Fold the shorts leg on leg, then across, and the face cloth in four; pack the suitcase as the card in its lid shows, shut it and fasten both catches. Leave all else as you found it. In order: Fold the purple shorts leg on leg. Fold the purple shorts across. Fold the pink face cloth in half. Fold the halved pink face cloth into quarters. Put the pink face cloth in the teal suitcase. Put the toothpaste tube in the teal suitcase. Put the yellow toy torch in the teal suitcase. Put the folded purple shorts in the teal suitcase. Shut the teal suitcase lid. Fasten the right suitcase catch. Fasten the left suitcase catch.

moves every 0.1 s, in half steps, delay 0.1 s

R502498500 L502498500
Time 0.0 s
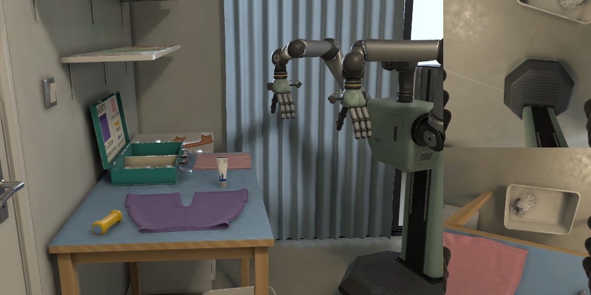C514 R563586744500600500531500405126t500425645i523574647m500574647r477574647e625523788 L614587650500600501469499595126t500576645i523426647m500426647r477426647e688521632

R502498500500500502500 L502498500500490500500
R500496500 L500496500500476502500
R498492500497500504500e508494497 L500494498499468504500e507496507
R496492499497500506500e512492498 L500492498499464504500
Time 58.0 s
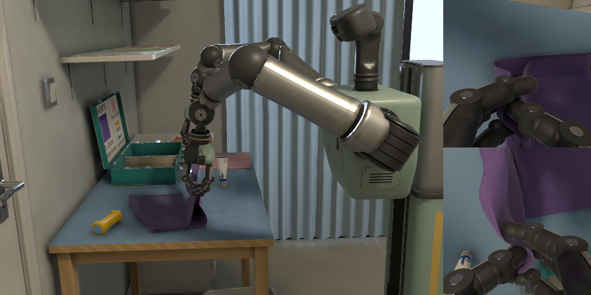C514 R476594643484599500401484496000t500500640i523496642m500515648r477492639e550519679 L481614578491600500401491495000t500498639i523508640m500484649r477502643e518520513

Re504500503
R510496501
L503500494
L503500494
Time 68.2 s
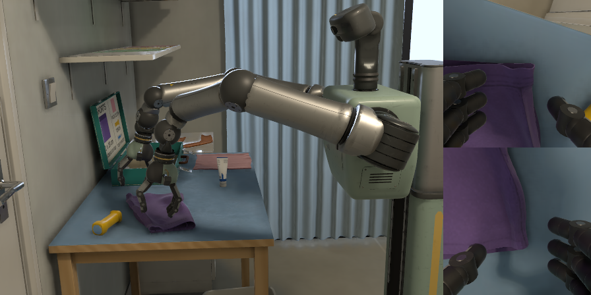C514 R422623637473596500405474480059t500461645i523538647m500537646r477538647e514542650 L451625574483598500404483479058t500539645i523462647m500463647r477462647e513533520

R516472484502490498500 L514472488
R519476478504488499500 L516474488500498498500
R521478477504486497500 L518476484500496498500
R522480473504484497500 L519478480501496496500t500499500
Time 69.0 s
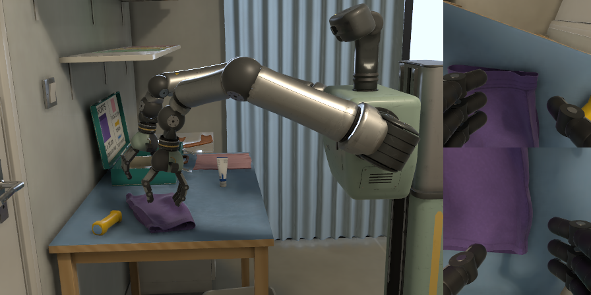C514 R429614628477597500411479459059t500461645i523538647m500537646r477538647e517533649 L457615568486599500405487473058t500538645i523463647m500463647r477463647e514526511

R528484457505476495500i500499500m500499500 L529480468501494496500
R528486457505476495500 L529482464500494498500
R530488456505474495500 L531484464500494498500
R530490454505472495500 L533484462503492496500
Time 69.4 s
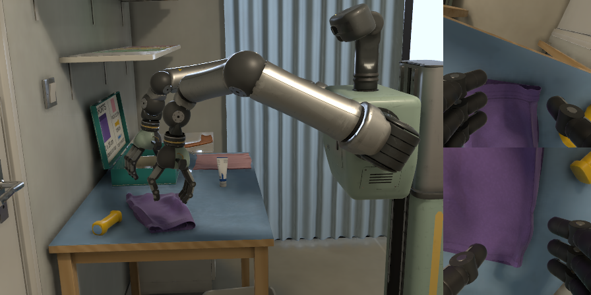C514 R435611619481598500419484443058t500461645i523537647m500537646r477537647e517529646 L463611561488599499406488469057t500538645i523463647m500464647r477463647e515522502

R530490454505472495500 L535484462503492496500i500501500r500501500
R528492455505474495500e499484474 L535486462501492496500e511486461
R528496457505474495500 L535490462500492498500e513484465
R527498461503474494500 L535490464500492498500t500499500e515484464
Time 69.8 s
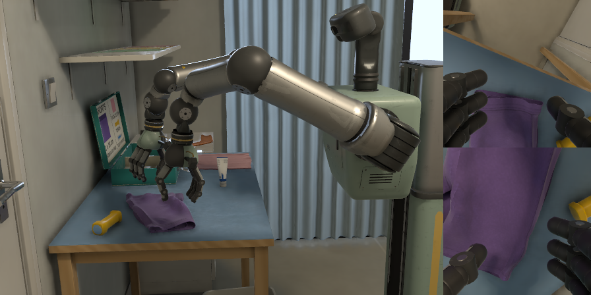C514 R441609609485599500432490427057t500461645i523537647m500537646r477537647e518526642 L470608553490600500407491463057t500538645i523464647m500464647r477463647e517519492

R527498463503474496500 L535492466501494496500e512490467
R527500463503474496500 L535494468501494496500
R527502463503474494500 L534496470500492498500
R525502465503474494500 L532496472500492498500
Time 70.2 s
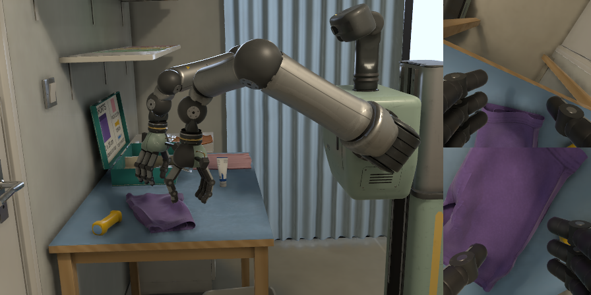C514 R447610600489599500450494414057t500461645i523537647m500537646r477537647e518523638 L478607544492600500410492458056t500538645i523464647m500464647r477464647e521516481

R525504465503474496500 L534496472501494496500i500501500m500501500r500501500e516488474
R525504465503476496500 L534496474501494496500e521478479
R525506465501476496500t500501500i500499500 L536494475500494498500e519484476
R523506467501476496500 L535496476500494498500
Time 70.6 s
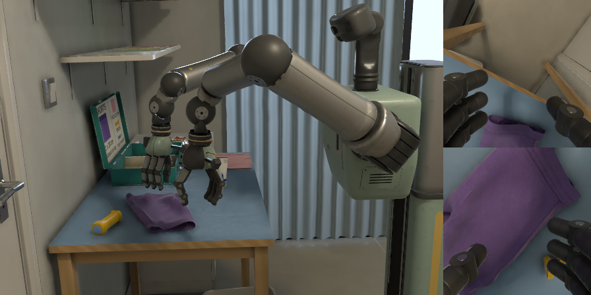C514 R451611593492600500465497406057t500461645i523537647m500537646r477537647e517522635 L484606539493600500412494454056t500538645i523464647m500464647r477464647e524514477

R522508471501476496500 L533498476500494498500t500499500
R520510470501476496500 L531498478500494498500
R520510470501478496500 L531496480500494498500
R520510472503478496500 L531496480500494498500
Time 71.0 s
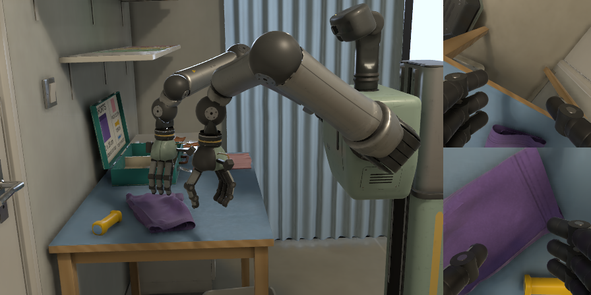C514 R456613585495600500485499401057t500462645i523536647m500537646r477537647e517522630 L492606533495600500414495449055t500537645i523464647m500464647r477464647e528513468

R520510474501480496500 L531498482500494498500
R519510476501480496500 L529498482500494498500
R517510478500482498500m500499500r500499500 L526498485500496498500t500499500i500501500m500501500r500501500
R517512478500482498500 L526498485500496498500
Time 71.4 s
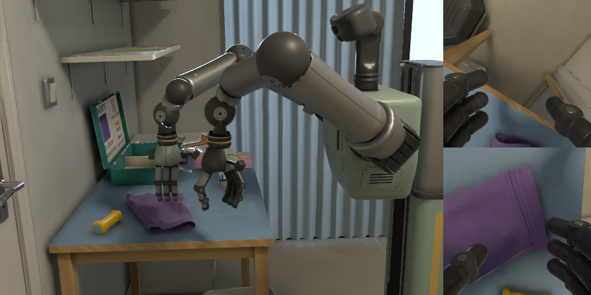C514 R459615580498600500500500400057t500462645i523536647m500537646r477537647e516523627 L497605529496600500416496445055t500537645i523464647m500464647r477464647e530514463

R515510480500482498500 L524498487500496498500
R512508483498486498500 L522498489500496498500
R509504491498492498500 L515498494
hold
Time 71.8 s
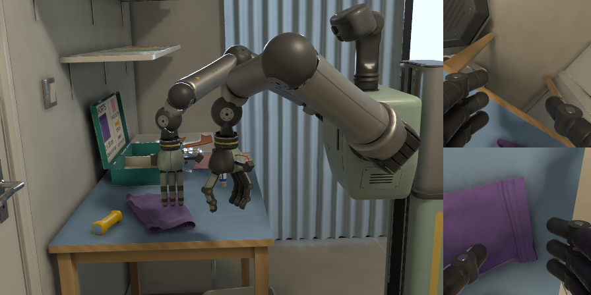C514 R462618576499600500511500401056t500462645i523536647m500536647r477536647e515523625 L501605526497600500418497443054t500537645i523465647m500465647r477465647e532514460

hold
hold
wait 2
R502498502 L502500502
hold
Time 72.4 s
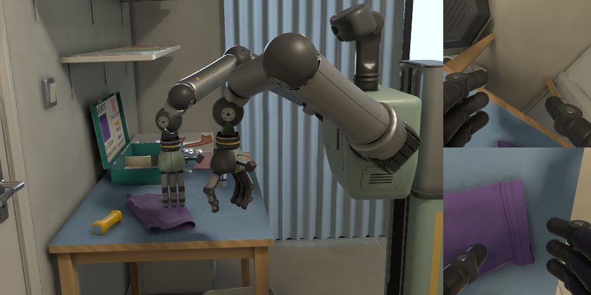C514 R462618575500600500512500401056t500462645i523536647m500536647r477536647e515523625 L502605526497600500418498443054t500537645i523465647m500465647r477465647e532514460

hold
R502498502
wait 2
R500506500502500500500e498500484
R498514500506498501500
